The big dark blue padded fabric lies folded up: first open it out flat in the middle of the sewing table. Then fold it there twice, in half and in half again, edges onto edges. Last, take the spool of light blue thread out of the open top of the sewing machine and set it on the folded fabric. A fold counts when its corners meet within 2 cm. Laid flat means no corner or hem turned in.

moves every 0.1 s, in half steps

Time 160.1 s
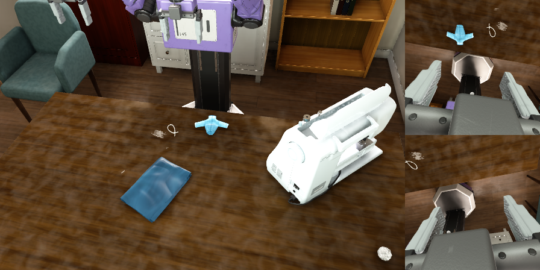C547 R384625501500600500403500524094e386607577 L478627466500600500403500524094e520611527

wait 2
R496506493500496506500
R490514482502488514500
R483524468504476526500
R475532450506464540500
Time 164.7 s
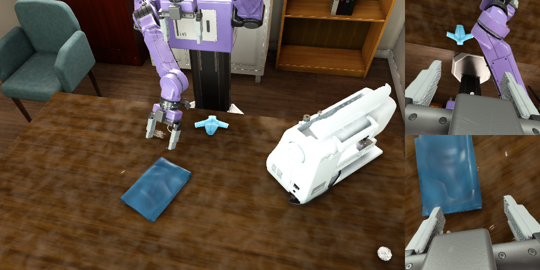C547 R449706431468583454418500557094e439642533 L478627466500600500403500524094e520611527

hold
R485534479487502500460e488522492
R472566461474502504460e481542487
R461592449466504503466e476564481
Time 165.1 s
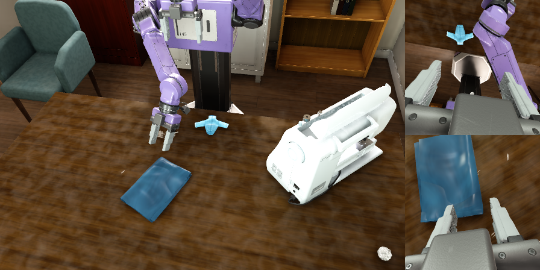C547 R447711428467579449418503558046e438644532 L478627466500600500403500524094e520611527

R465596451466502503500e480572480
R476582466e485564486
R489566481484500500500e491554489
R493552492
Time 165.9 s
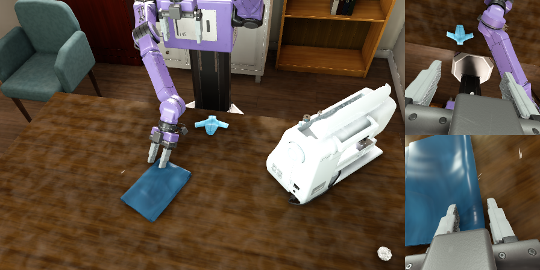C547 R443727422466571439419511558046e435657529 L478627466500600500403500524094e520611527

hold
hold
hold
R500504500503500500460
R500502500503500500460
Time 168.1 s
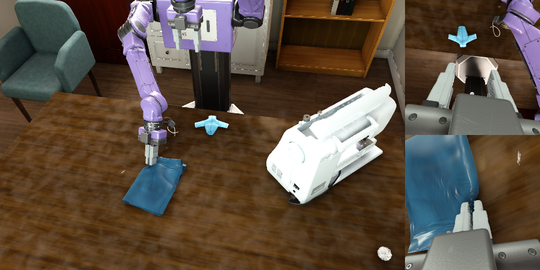C547 R437727424488583446413517546007e422653529 L482636466500600500405500531052e527605531

R452498521527466479500 L523560499500512500500
R441498527528464492500 L524558500500512500500
R432500535526462506500 L524558500500512500500
R429500540527460513500 L526558499500514500500
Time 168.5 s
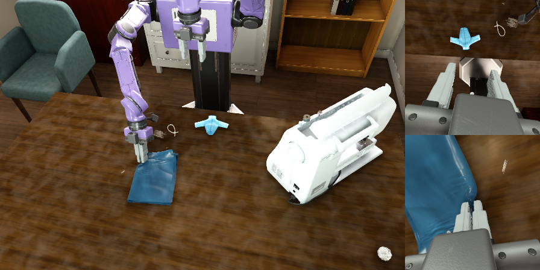C547 R429727428500590457407515532007e411655530 L485645466500600500407500537052e533603533

R429500546527460519500 L526558499500514500500
R431502549527458519500 L526558499500514500500
R437504552528458518500 L526558499500514500500
R441504554529458515500 L526558499500514500500
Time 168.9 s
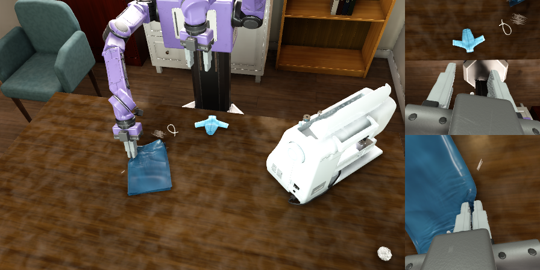C547 R419727435499595470401503512007e406655532 L489653466500600500410500544052e537601534

R448504556530458511500e469510511 L524558498500514500500
R452504560529458509500 L524558498500514500500
R457504564531458508500 L523560499500514500500
R460506567531458505500 L523560499500514500500
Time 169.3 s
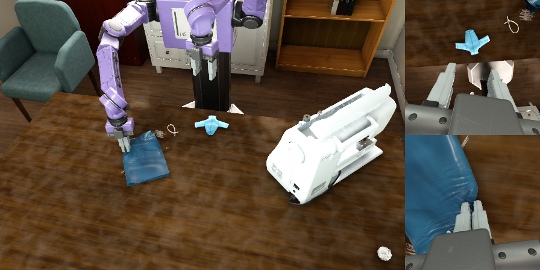C547 R411727444499599484400498491007e400655533 L493662465500600500413500550052e541601533

R464504568531458502500 L524560500500512500500e529506491
R468506567530458501500 L524556500500512500500
R478504551521468500500 L518542500
L510524499500506500500
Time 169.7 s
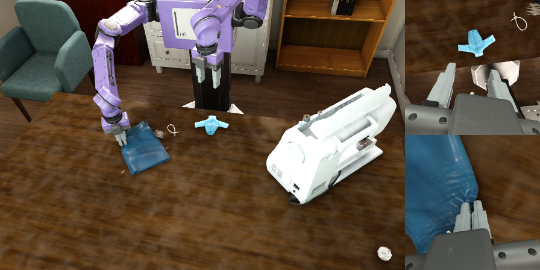C547 R407728453500600498404500471007e396655535 L496670465500600500417500555052e545602532

R495502515
R500502506503498500500
hold
R500502500
hold
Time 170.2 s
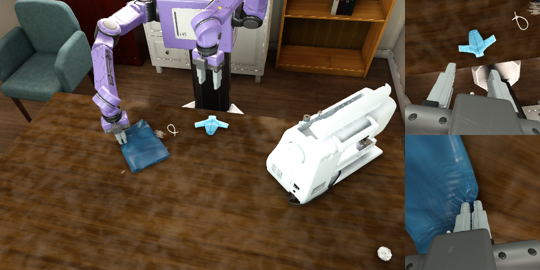C547 R406728454500600500405500469007e395655535 L496671465500600500417500556052e546602532

R500502500500500500529
hold
hold
hold
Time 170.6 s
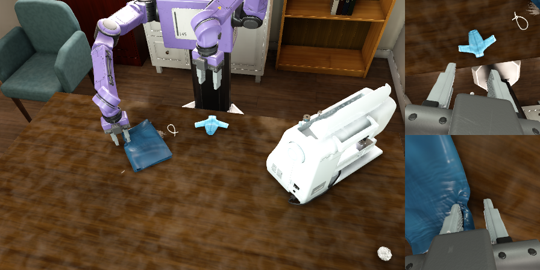C547 R406728454500600500405500469036e395655535 L496671465500600500417500556052e546602532

hold
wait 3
R500474500
R505448496
R521436479490502498500
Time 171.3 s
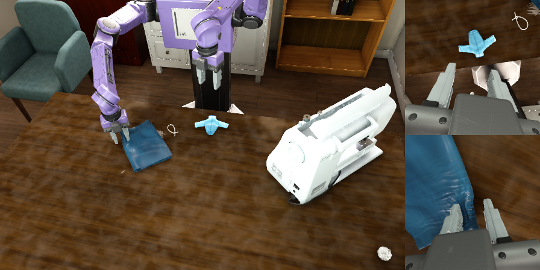C547 R406724454500600500405500469036e395654536 L496671465500600500417500556052e546602532

R546444458480504496500
R573464434469506492500
R594482413461508489500e535506486
R607492400454508487500
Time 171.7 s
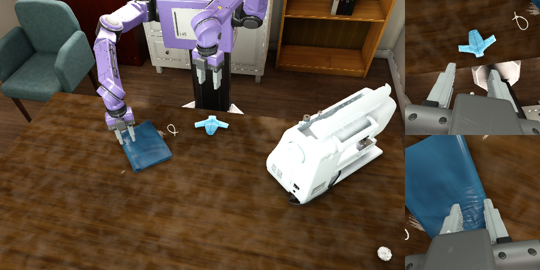C547 R417718444504599485404500472036e399651535 L496671465500600500417500556052e546602532

R613498395451508487500
R614498393449508486500
R611496399450508488500
R585498424462506490500
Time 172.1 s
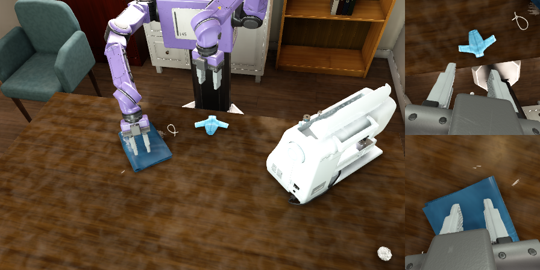C547 R433718429509592461403500476036e407654531 L496671465500600500417500556052e546602532

R553496454475504493500
hold
hold
R500500497
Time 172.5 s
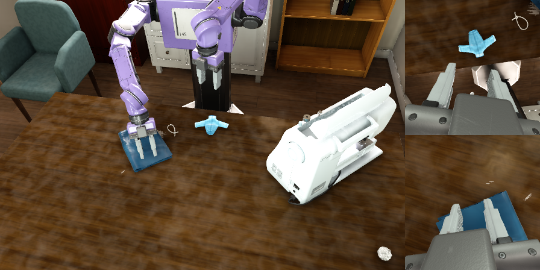C547 R438718425511588454403500477036e411655530 L496671465500600500417500556052e546602532

hold
hold
R529514515507486502500
R553526531512474505500
R575536544517462507500
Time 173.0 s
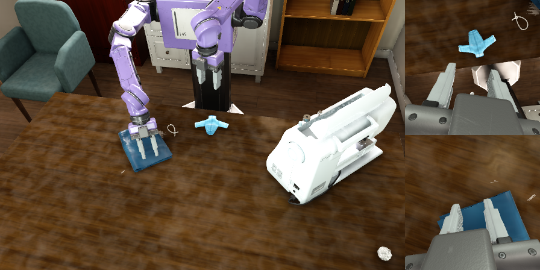C547 R440719427512589457404500473036e411656530 L496671465500600500417500556052e546602532

R576540545517462507500
R559542534512470505500
R534540521
R513532509
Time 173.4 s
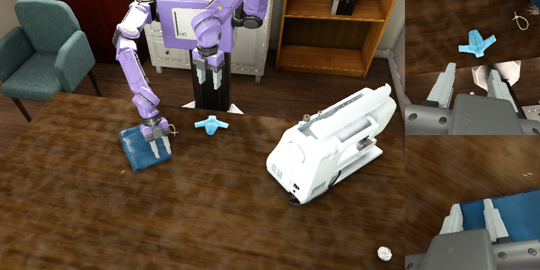C547 R450725432516592465410499457036e415658529 L496671465500600500417500556052e546602532

R505518503
hold
hold
hold
hold
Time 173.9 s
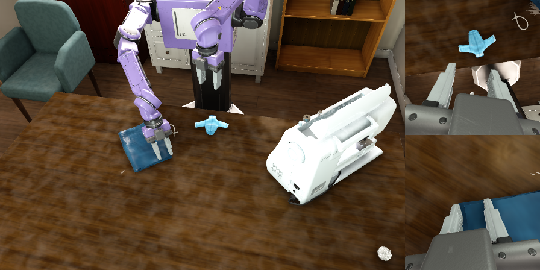C547 R451727433516593466410499456036e415659529 L496671465500600500417500556052e546602532

R500502500502500499490
R500502500502500499490
R500502500502500499490
R500502500500500500490
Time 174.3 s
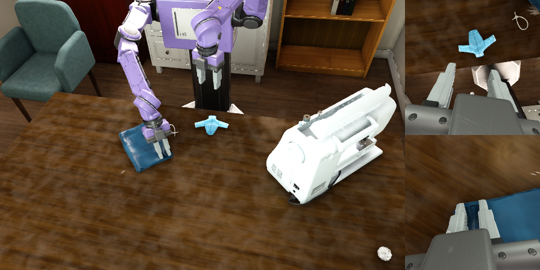C547 R450727433516593467410500456016e416659529 L496671465500600500417500556052e546602532

R500502500500500500490
R500502500500500500492
R500502500500500500494
hold
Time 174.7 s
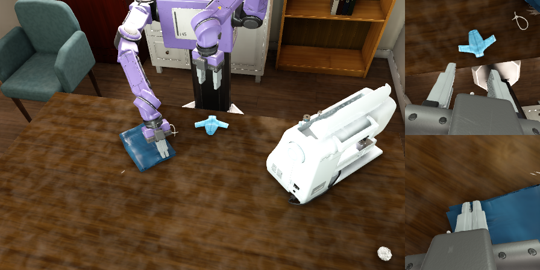C547 R451727433516593466410500456004e416659529 L496671465500600500417500556052e546602532

hold
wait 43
R493474495 L476516500494500502500
R482444492e491486502 L453530498490500506500
R466414485495502504500 L433544499485500510500
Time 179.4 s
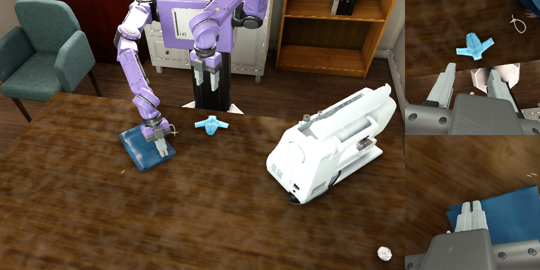C547 R450724432516593467410500456004e415659529 L493673465498600498417500556052e545602532

R447398482491506511500 L423548500482500513500
R436396478488510513500 L419550501482500513500
R430398474482512513500 L421552500482500513500
R419410464478516506500 L421554497484500512500
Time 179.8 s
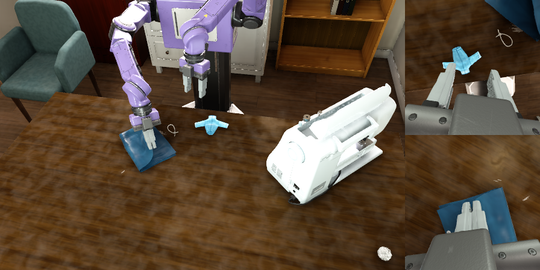C547 R440708429509591460409492460004e412651531 L481681465492599489417500556052e540603531

R408426455473520497500 L424556494486500512500
R396448447468524491500 L425558493489500509500
R392470443466526485500 L427560492492498509500
R395494443463526482500 L427560492492498509500
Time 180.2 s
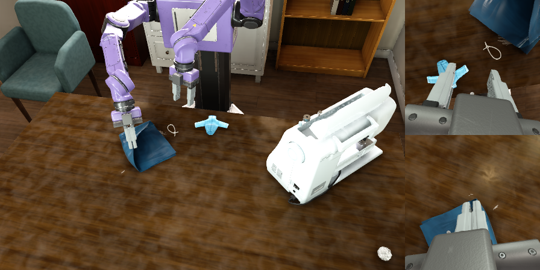C547 R426700421508583445404491473004e406648533 L470689464488598483417499555052e533605529

R399514444463528479500 L426560490492498509500
R407532451463528476500 L426558490492500509500
R415544454464528473500e460548508 L427560492492500509500
R423556460462526472500e461556504 L427560492492500509500
